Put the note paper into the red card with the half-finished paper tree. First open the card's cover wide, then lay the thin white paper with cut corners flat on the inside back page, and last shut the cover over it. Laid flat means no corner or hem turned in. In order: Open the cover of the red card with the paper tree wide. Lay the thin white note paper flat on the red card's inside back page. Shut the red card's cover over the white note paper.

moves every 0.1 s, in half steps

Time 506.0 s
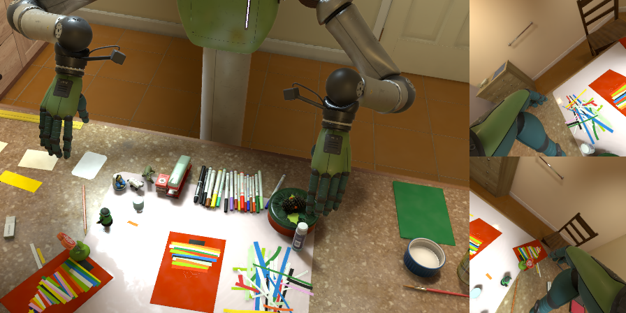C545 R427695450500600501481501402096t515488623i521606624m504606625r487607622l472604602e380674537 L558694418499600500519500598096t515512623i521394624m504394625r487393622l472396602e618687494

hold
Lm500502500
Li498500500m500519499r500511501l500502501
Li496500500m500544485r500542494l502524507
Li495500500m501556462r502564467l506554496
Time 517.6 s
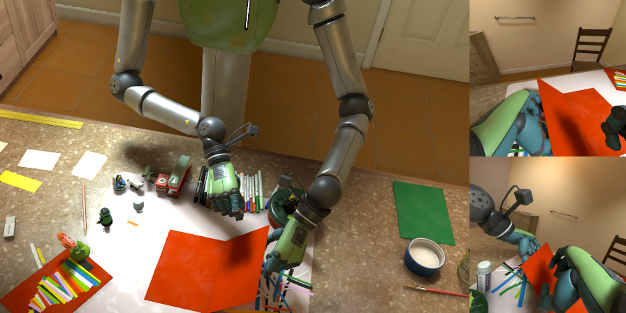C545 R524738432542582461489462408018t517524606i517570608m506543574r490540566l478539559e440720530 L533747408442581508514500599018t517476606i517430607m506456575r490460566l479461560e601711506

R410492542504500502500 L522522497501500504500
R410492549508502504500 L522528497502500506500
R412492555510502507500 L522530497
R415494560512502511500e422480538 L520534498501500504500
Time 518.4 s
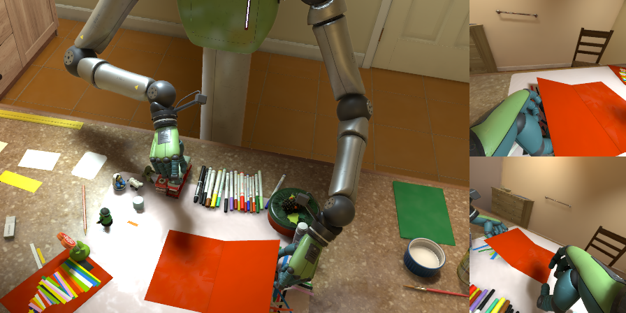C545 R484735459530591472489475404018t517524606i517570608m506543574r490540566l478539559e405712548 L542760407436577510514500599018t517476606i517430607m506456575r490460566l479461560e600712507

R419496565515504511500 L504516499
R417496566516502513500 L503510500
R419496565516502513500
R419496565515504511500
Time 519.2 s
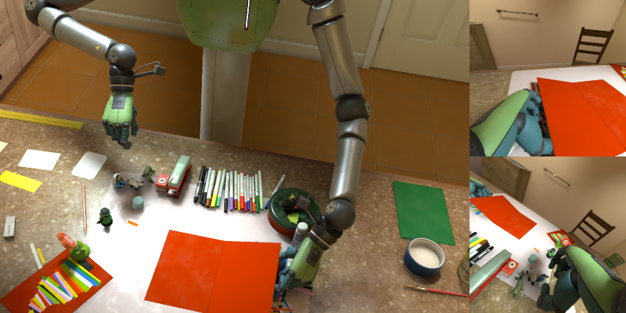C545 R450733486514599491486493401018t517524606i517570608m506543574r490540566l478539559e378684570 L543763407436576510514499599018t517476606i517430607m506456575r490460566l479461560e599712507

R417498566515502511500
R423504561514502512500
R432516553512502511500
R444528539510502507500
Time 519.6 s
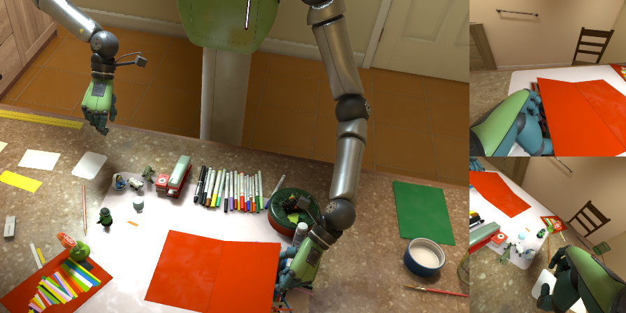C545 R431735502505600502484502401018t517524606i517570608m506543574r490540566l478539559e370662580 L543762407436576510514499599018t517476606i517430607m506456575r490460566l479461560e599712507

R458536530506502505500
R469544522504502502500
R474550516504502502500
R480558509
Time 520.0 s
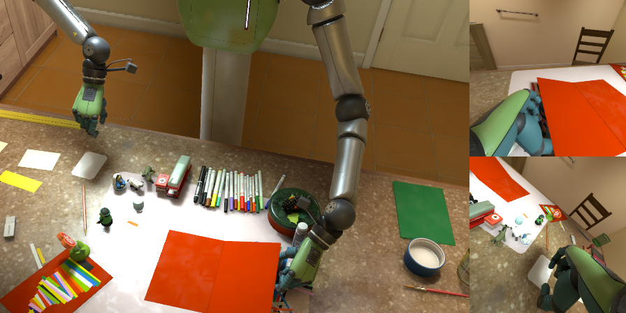C545 R423744507502600506482506402018t517524606i517570608m506543574r490540566l478539559e370658582 L543763407436576510514499599018t517476606i517430607m506456575r490460566l479461560e599712507

R485564506
R488560504
R491546501
R494528502
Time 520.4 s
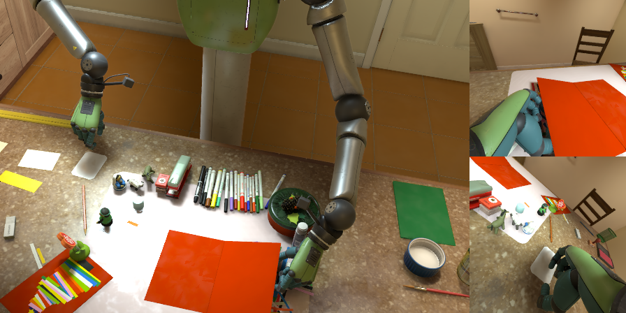C545 R420756508502600506482506402018t517524606i517570608m506543574r490540566l478539559e371664583 L543763407436576510514499599018t517476606i517430607m506456575r490460566l479461560e599712507

hold
R500502500
hold
hold
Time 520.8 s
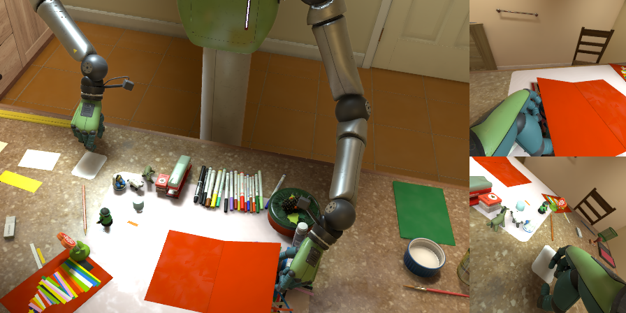C545 R420757508502600506482506402018t517524606i517570608m506543574r490540566l478539559e371665583 L543762407436577510514499599018t517476606i517430607m506456575r490460566l479461560e599712507

Rt501499501i500502502
Rt501494510i498509511
Rt501481517i497523517
Rt501472516i499530513
Rt499471507i501524504
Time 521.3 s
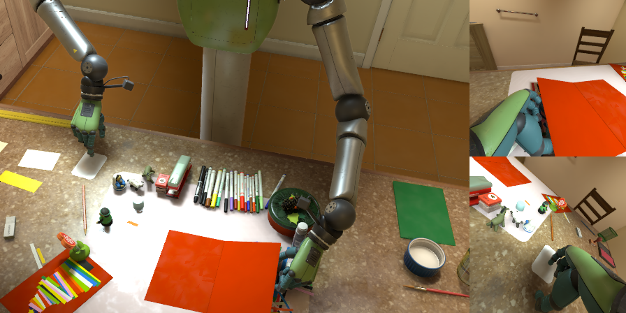C545 R420757508502600506482506402047t518507623i514593625m506543574r490540566l478539559e371665583 L543762407436577510514499599018t517476606i517430607m506456575r490460566l479461560e599712507

Rt498482501i501512499
Rt497492499i500504499
Rt498497499i500503499
hold
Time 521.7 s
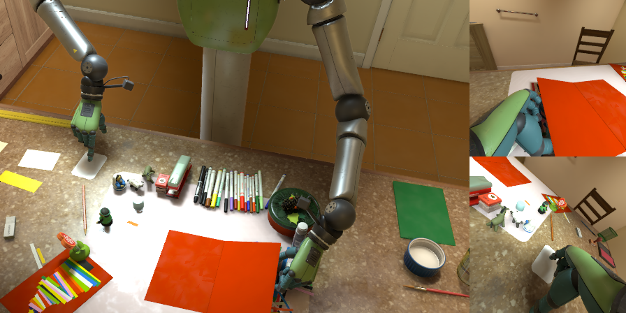C545 R420757508502600506482506402070t515489623i515604624m506543574r490540566l478539559e371665583 L543763407436577510514499599018t517476606i517430607m506456575r490460566l479461560e599712507

R500510503
R499524508
R500528510
R501524504
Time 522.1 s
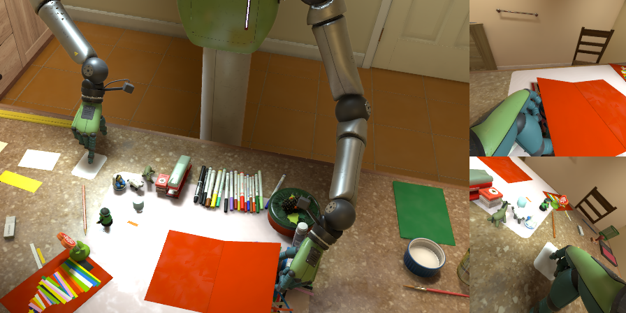C545 R420761509502600506482506402071t515488623i515605624m506543574r490540566l478539559e372667583 L543763407436577510514499599018t517476606i517430607m506456575r490460566l479461560e599712507

R500514500
R500508500
R501508504
R501506512
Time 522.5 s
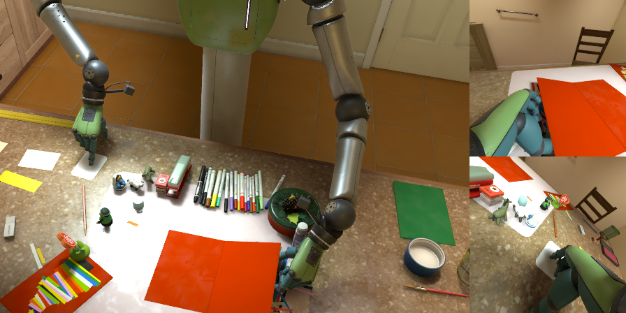C545 R420763509502600505482505402072t515488623i515606624m506543574r490540566l478539559e372668584 L543762407436576510514499599018t517476606i517430607m506456575r490460566l479461560e599712507

R503502522
R507500534
R508502543
R510502552
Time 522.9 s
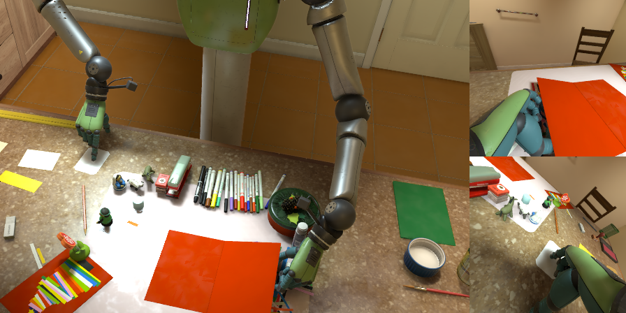C545 R421763516501600505482505402072t515488623i515607623m506543574r490540566l478539559e372666585 L543762407436576510514499599018t517476606i517430607m506456575r490460566l479461560e599712507

R512500558i500498501
R513500560
R513500560i500497501
R512500558
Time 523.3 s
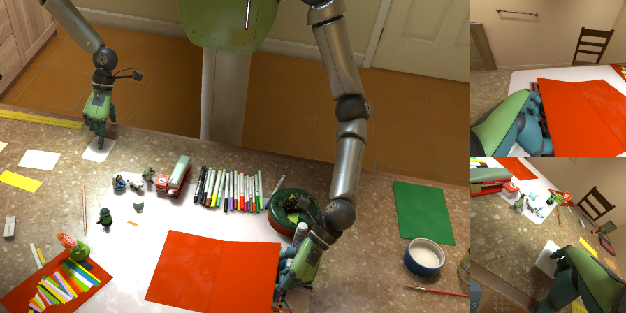C545 R423763526501600505482505402072t515488623i515606623m506543574r490540566l478539559e371660588 L543763407436576510514499599018t517476606i517430607m506456575r490460566l479461560e599712507

R512500558
R512500558
R513500560
R510500556
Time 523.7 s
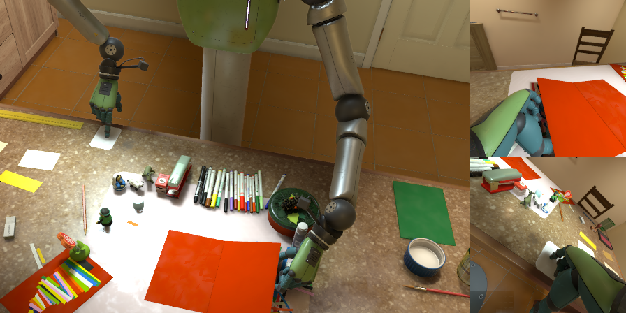C545 R426762541501600505482505402071t515488623i515605624m506543574r490540566l478539559e371657589 L543762407436576510514499599018t517476606i517430607m506456575r490460566l479461560e599712507

R510500552
R510502542
R508502531i501500500
R505502521
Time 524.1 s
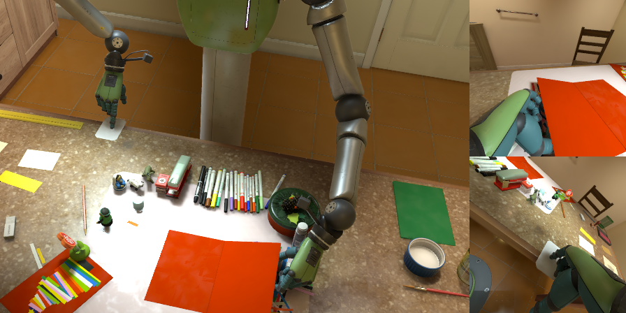C545 R428762550501600505482505402071t515488623i515605624m506543574r490540566l478539559e371656590 L543762407436576510514499599018t517476606i517430607m506456575r490460566l479461560e599712507

R502496513494500502500
R501492509481500504500
R500490507469500505500i499501500
R501490504465500505500
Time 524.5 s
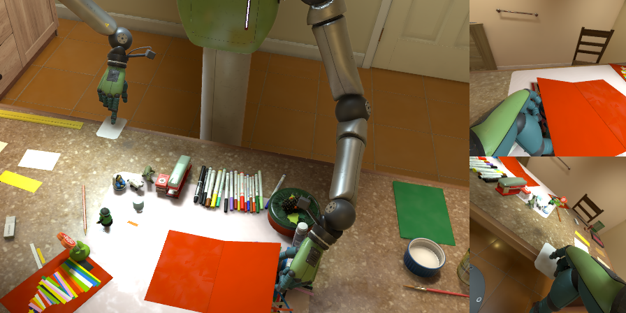C545 R429761552499600492482492402071t515488623i516605624m506543574r490540566l478539559e371657592 L543762407436576510514499599018t517476606i517430607m506456575r490460566l479461560e599712507

R501492504473500504500
hold
R500500500
hold
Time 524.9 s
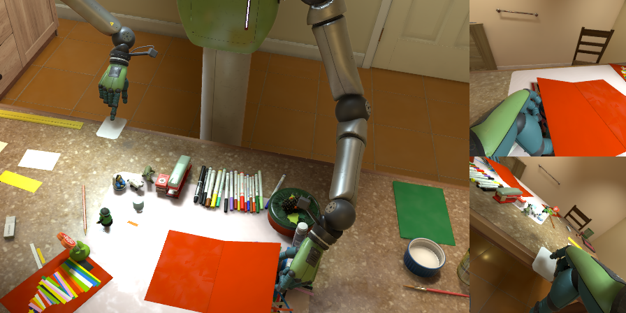C545 R429760552497598481483480403072t515488623i515606624m506543574r490540566l478539559e372659594 L543763407436576510514499599018t517476606i517430607m506456575r490460566l479461560e599712507

Rt500502501i500499500
R500500500496498501500t500511502i500494502
R500502500491498501500t500517502i500489502
R500504503482496503500i500485501
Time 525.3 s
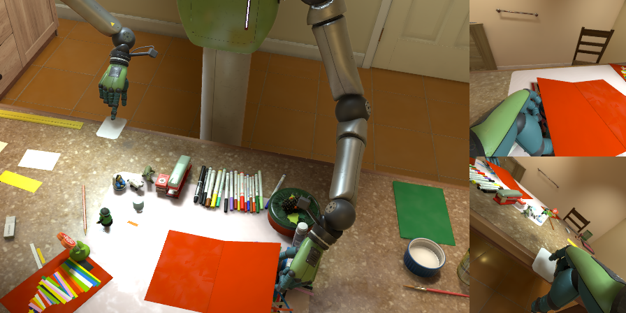C545 R429760552497597477484477404060t515497625i515601625m506543574r490540566l478539559e373660594 L543763407436576510514499599018t517476606i517430607m506456575r490460566l479461560e599712507

R498506504473494504500t500509499i500487500
R499506506469492505500t500508499i500490499
R499508506466490504500t500511499i500489500
R499508506463490504500t500513500i500487500
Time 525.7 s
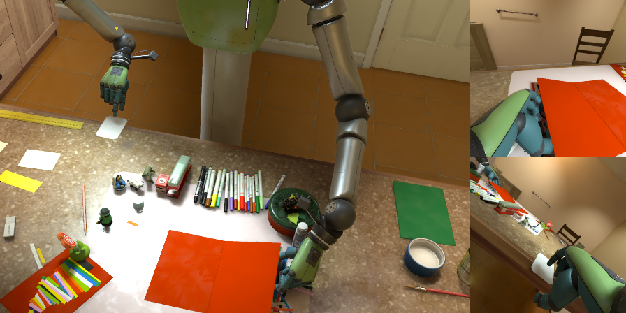C545 R428761552496588453492453412036t515512624i515582625m506543574r490540566l478539559e375666599 L543763407436576510514499599018t517476606i517430607m506456575r490460566l479461560e599712507

R499510506463490504500t500512500i500487500
R501510504464492501500t500509500i500488500
R500508503464492498500t500508500i500488500
R498508504463494497500t500508500i500490500
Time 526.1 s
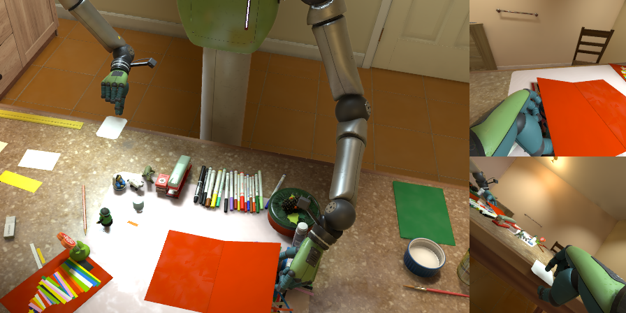C545 R428762552500572431497431428017t515524624i515567625m506543574r490540566l478539559e380675603 L543762407436576510514499599018t517476606i517430607m506456575r490460566l479461560e599712507

R498510504464494494500t500508500i500495500
R497512502464494491500t500503500i500497500
R497512502464494491500t500503500
R498510501464496491500t500502499i500495499r500500499
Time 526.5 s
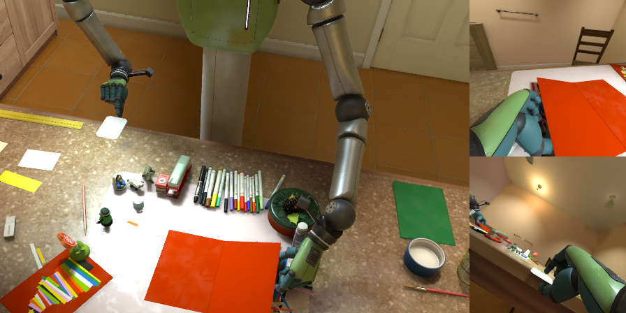C545 R428764552507550414495414450009t515529624i515563626m506543574r490540566l478539559e387685606 L543762407436576510514499599018t517476606i517430607m506456575r490460566l479461560e599712507

R498510501464496491500t501509498i502489497m500500498r500500497l501500498
R497510500470496492500t500502500i500498500m500500501r501500500l501500500
R497508495477496495500t501506499i501495499m500500499r500500499l501500499
R497504490485498496500t499497501i498507501m500500501r500500502l500500501
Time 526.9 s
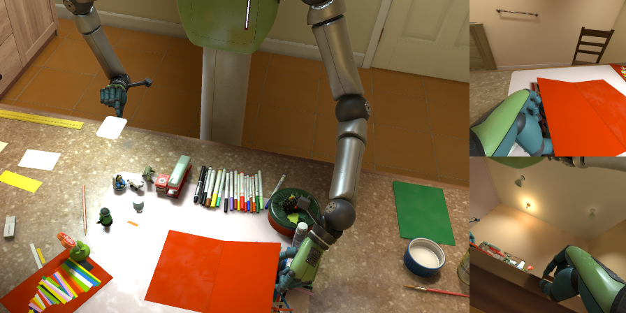C545 R428764551513530405491405469001t516535623i516557624m506543573r490540565l479539559e395696606 L543763407436576510514499599018t517476606i517430607m506456575r490460566l479461560e599712507

R499502488492500499500i499505501
R496502488497500500500m500500501r500500501
R496502488
R497500485500500500500
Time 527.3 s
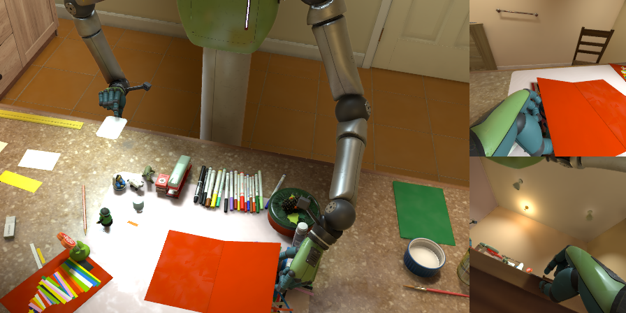C545 R427765549513528405490405471006t515532624i515562625m506544574r490540566l479539559e396698605 L543763407436577510514499599018t517476606i517430607m506456575r490460566l479461560e599712507

R497500485
R497500490
R499500496
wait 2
Rt500503500i500496500
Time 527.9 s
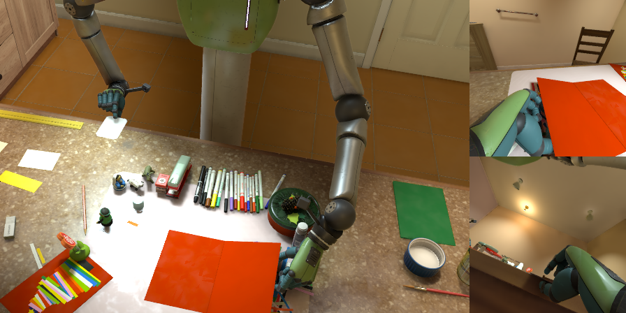C545 R427765547513528405490405471007t515532624i515562626m506544574r490540566l479539559e395698604 L543762407436577510514499599018t517476606i517430607m506456575r490460566l479461560e599712507

Rt500505500i500495500
Ri500494500
Rt500504500i501494500
Rt500504500i501494500
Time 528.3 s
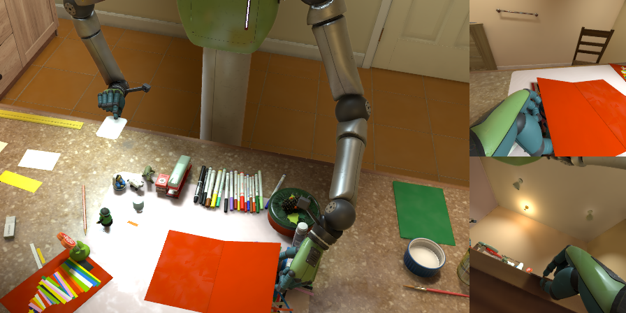C545 R427765547513528405490405471000t515536624i516557626m506544574r490540566l479539559e395698604 L543763407436577510514499599018t517476606i517430607m506456575r490460566l479461560e599712507

Rt500504500i501494499
Rt500504500i501494499
Rt500504500i501495499
Rt500505500
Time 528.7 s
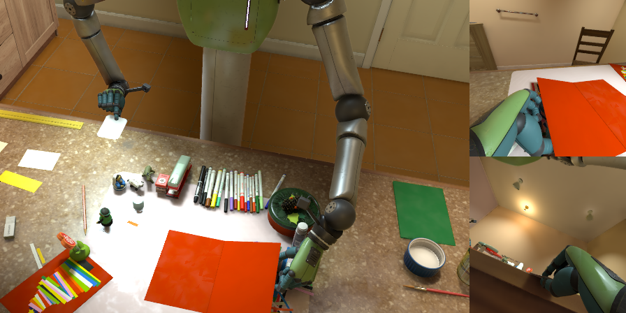C545 R427765547513528405490405471000t515539625i517552626m506544574r490540566l479539559e395698604 L543763407436576510514499599018t517476606i517430607m506456575r490460566l479461560e599712507

Rt500507499i501495498
Rt500506499i500498499
R500496500t500505498i500495498m500500499r500500499l500500499
R500482500503500500500m500500498r500501498
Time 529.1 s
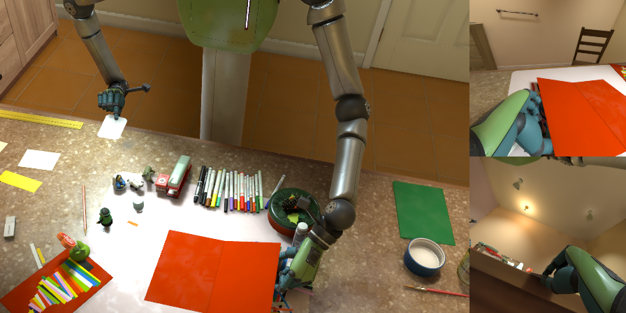C545 R427764547513528405490405471000t514541625i516554626m506544574r490540566l478539559e395698604 L543762407436576510514499599018t517476606i517430607m506456575r490460566l479461560e599712507

R500466500506500501500m500500497r500500497l500500498
R500442500508500501500m500500497
R502422499511500502500r500500498
R502414496513500501500l501500499
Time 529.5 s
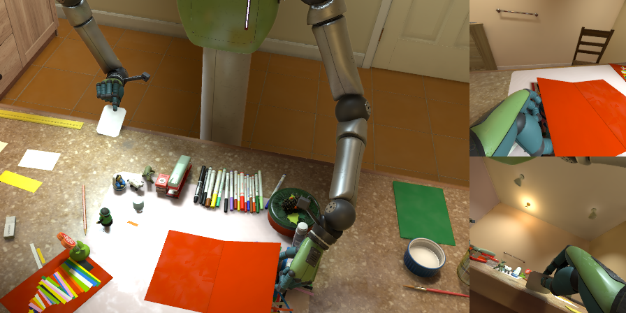C545 R427753547512534407491407465000t514540625i516553626m506544571r490540563l478539557e386686604 L543762407436577510514499599018t517476606i517430607m506456575r490460566l479461560e599712507

R504416492513498501500
R510428483510498500500
R516440471508500501500t501505499
R524450454508500501500
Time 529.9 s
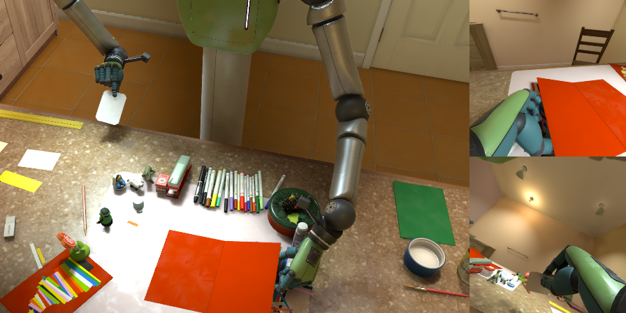C545 R429737543512542410492410457000t514540625i516553626m506544571r490540563l479539557e377671600 L543762407436577510514499599018t517476606i517430607m506456575r490460566l479461560e599712507

R531462439508498501500
R537478425507498500500
R545488412506498501500
R550494408507498503500
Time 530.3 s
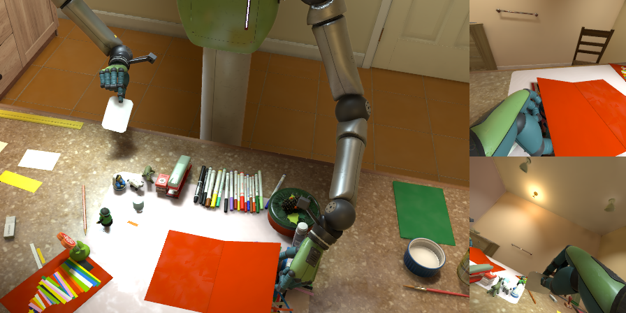C545 R437732527512548413494413451000t514540625i516553626m506544571r490540563l479539557e376670597 L543763407436577510514499599018t517476606i517430607m506456575r490460566l479461560e599712507

R549496407508500501500
R549498407507500500500
R550498404506498501500
R551498403506498501500
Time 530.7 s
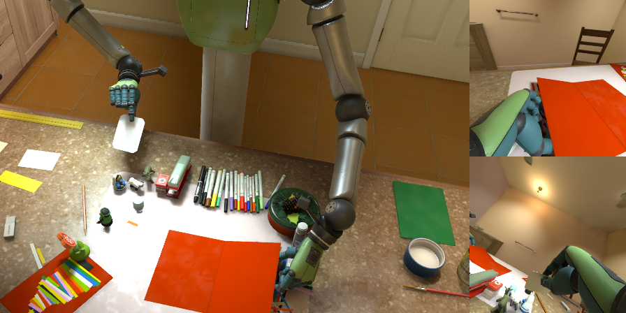C545 R448731506512553416495416447000t514540625i516553626m506544571r490540563l479539557e381682595 L543762407436577510514499599018t517476606i517430607m506456575r490460566l479461560e599712507

R551498405508498501500
R550498404508498501500
R551498403507498500500e541574454
R550498404506500501500e544572444
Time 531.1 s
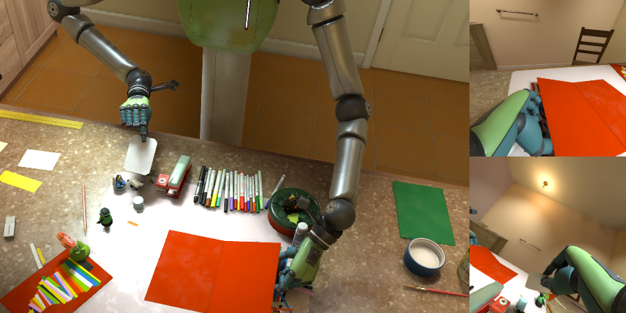C545 R459731486513557419496419442000t514540625i516553626m506544571r490540563l479539557e389698588 L543762407436577510514499599018t517476606i517430607m506456575r490460566l479461560e599712507

R551498403507500503500
R550498404508498501500
R550500404508498501500
R550500404507500500500e550544415
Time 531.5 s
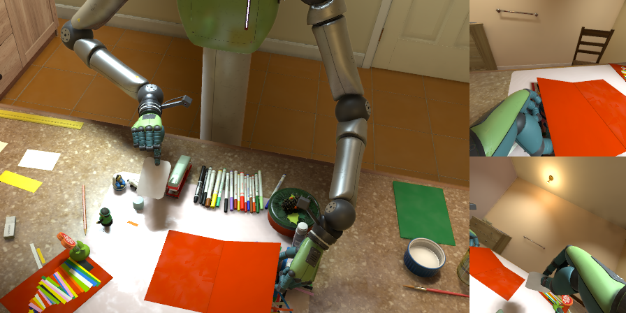C545 R470731465513562422498422438000t514540625i516553626m506544571r490540563l479539557e400711574 L543763407436577510514499599018t517476606i517430607m506456575r490460566l479461560e599712507

R550500404507500500500
R548502405508500501500
R547506408508500501500
R543512418508498501500e547510420
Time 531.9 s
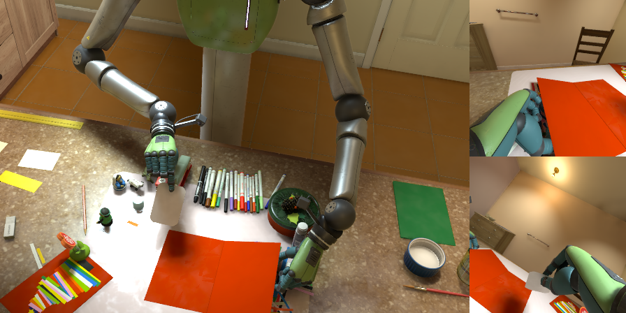C545 R481731444513566426498425433000t514540625i516553626m506544571r490540563l479539557e412718554 L543763407436577510514499599018t517476606i517430607m506456575r490460566l479461560e599712507

R536520433507498503500e539504433
R531524439508500501500e540502442
R530528442508500501500e541502447
R528532446508500501500e540500452
